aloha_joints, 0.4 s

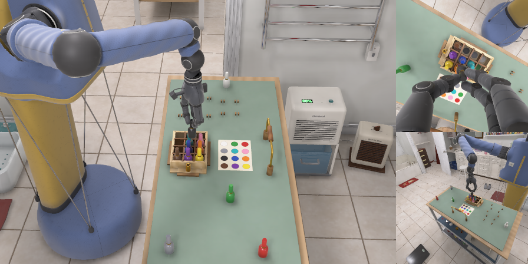R joints 119 38 -117 119 -71 15 39, 663 -175 188, 0 1 -100, -65 76 1, 4, tips 0 -14 176, 15 15 178, -15 9 175. Torso joints 691. Base. Camera 1113 -1449 1309, -24 71 -66, 95 32 0
[2.073, 0.658, -2.043, 2.082, -1.239, 0.270, 0.674, 0.02, 0.000, -0.014, 0.176, 0.015, 0.015, 0.178, -0.015, 0.009, 0.175, 0.691, 0.000, 0.000, 0.000]

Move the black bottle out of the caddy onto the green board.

[2.010, 0.535, -2.061, 1.838, -1.213, 0.322, 0.564, 0.00, 0.000, -0.009, 0.173, 0.015, 0.007, 0.175, -0.015, 0.008, 0.175, 0.691, 0.000, 0.000, -0.001]
